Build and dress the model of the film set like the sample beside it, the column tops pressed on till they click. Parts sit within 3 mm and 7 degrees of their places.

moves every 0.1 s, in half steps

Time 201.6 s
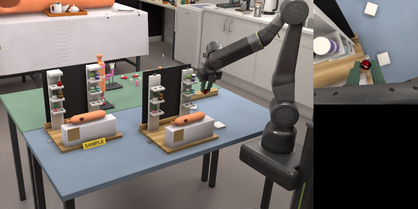C523 R560657665492594533594496535023e636552617

R419448445500464500500
R414452449501462503500
R409456453501462503500
R405460458501464503500
R401466465501464503500
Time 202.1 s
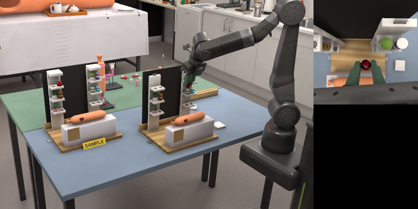C523 R539646653481593530578496562023e631552616

R398470470500462504500
R397472476499464506500
R400476480499466506500
R415484486500472504500
R437494491500478504500
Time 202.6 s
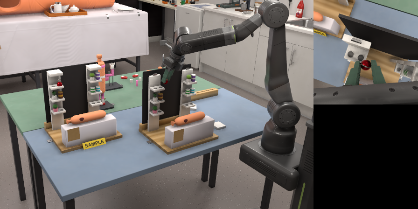C523 R512640646470593522555499583023e615555616

R463510496500488504500
R487520500501494503500
R497514501
R502504501500500500500
hold
hold
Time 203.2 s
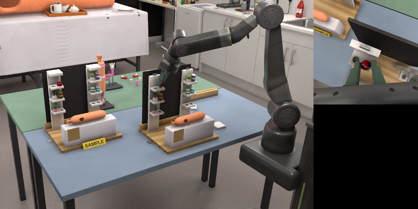C523 R507643646467592520550499587023e611556616

hold
hold
R504500502
hold
R504498502
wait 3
R502502501
R502506501
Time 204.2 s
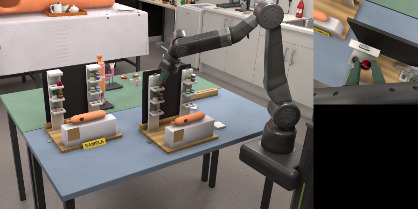C523 R507643646467592520550499586023e611556616

R502508501
R502506501
R502504501
R502504501
R502506501
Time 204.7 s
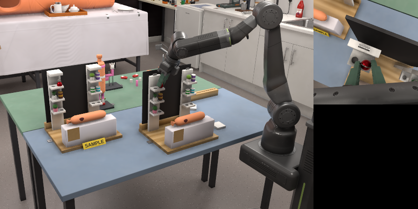C523 R507645646467592520550499586023e610557616

R504506502
hold
hold
R503500499
hold
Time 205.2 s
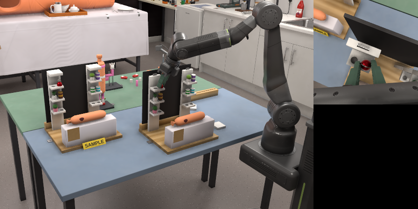C523 R507646646467592520550499586023e610557616

hold
hold
R502500501500500500510
R502500501500500500506
hold
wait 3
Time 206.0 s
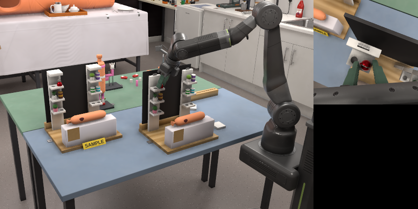C523 R507646646467592520550499586029e610557616

R506488497
R514474494
R521458495500502500500
R526446503500506500500
R527440526499514502500
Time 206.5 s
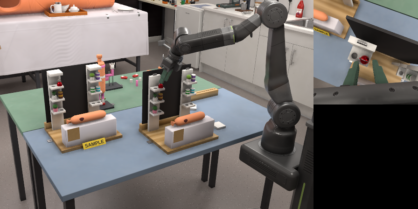C523 R511638645467592521552499586029e615555615

R526440557501522503500
R529448581498528499500
R536456592496528495500
R544466594491526491539
R552476594486522488500
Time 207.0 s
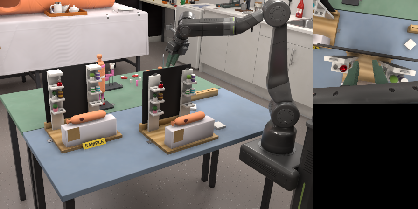C523 R519626666475594524570500571029e619554619

R555488591481518485500
R561500590477516483500
R563512586477514483500
R562524583476514485500
R557540576478516486500
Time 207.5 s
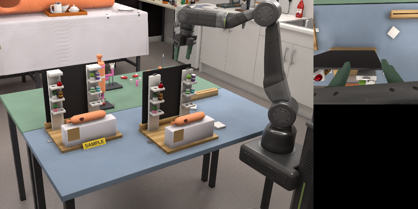C523 R534627690491599507580503560068e613557630

R551558570482518488500
R544572562486520492500
R539580558489524494500
R535586553494526494500
R528590549497526496500
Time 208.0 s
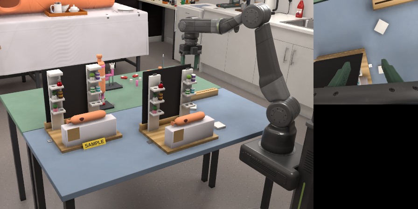C523 R545647707499600495591503542068e606562644

R525594546498526499500
R523596542500526500500
R522598539503526499500
R519598537504526497500
R517598536504526497500
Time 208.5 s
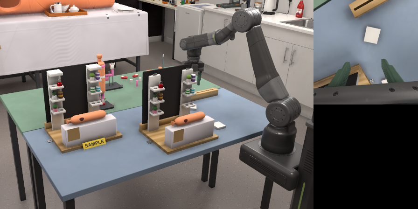C523 R551673719499600495598502519068e599570656

R515600535504526500500
R516598534504526500500
R513594530505524498500
R512580525505520498500
R508560518505516498500
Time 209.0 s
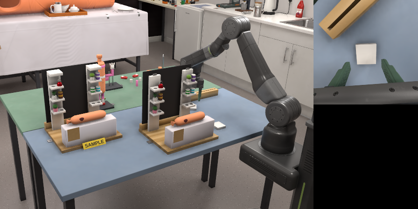C523 R554699727500600498600500496068e591580667

R506534510504510500500
R503512504
hold
hold
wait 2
R499498497
